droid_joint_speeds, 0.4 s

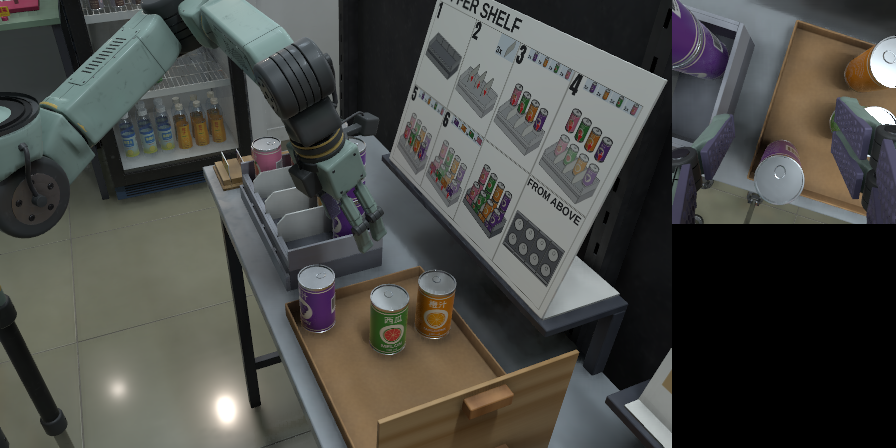R joints -38 112 76 120 83 95 -102, 647 -154 168, 32 11 -94, 30 -95 -1, 72. Torso joints 618. Base. Camera 385 -776 655, 29 75 -59, 93 -37 -1

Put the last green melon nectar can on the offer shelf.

[0.68, 0.01, 0.43, -0.46, 0.07, 0.00, -0.58, 0.40, 0.001, 0.000, 0.000, 0.000]
